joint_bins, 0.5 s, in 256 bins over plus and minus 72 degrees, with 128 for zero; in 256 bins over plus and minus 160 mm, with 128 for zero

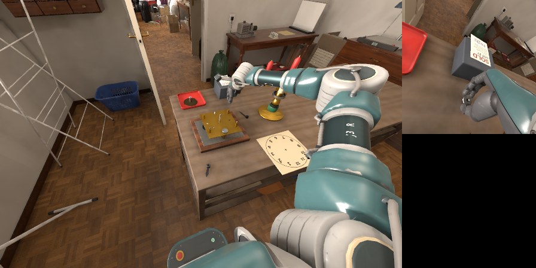R joints 104 55 -122 75 -108 48 -123, 670 -403 895, 0 1 -100, 91 -42 0, 17, tips 15 30 125, 24 61 126, 6 64 125, -10 41 57, -22 41 51. Torso joints 640. Base. Head -20 50. Camera 126 -31 1356, 60 -22 -77, -34 -94 0

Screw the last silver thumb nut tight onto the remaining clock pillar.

133 133 129 137 130 129 119 6 128 129 128 128 128 128 128 128 128 128 130 128 128 129 128 128 128 128 128 128 128
